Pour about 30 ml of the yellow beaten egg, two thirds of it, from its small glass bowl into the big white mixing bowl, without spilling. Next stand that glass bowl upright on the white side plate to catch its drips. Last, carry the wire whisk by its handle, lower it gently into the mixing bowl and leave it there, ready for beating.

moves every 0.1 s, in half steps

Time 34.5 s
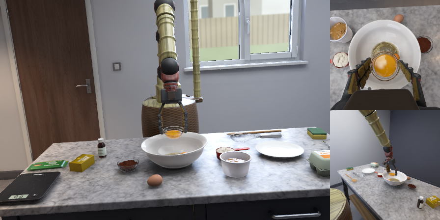C513 R506591552500595468400499498086e503453651

R500522496526500499500
R498526500530500499500
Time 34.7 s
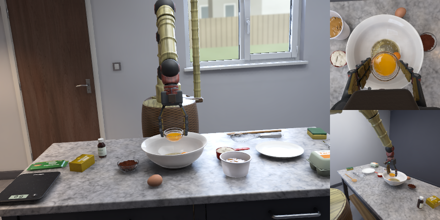C513 R506594551500598478400500498086e503456647

R498524500532500501500
R498522500532500501500
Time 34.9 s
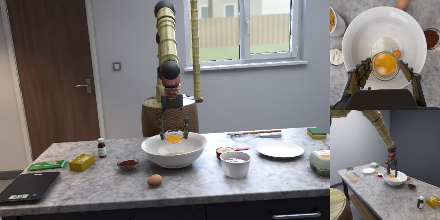C513 R506597551500599490400499497086e503460641

R498518498530500499500
R498512498524502500500
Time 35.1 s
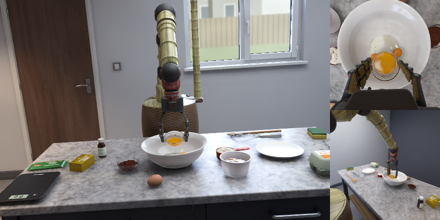C513 R506599550500600500400500498086e503464635

R498506500518500500500
R500498502516500500500
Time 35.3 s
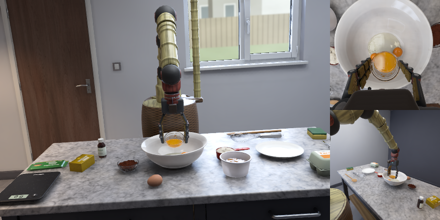C513 R506600550499600507400499498086e503467632

R500494500516500498500
R498490498516500500500
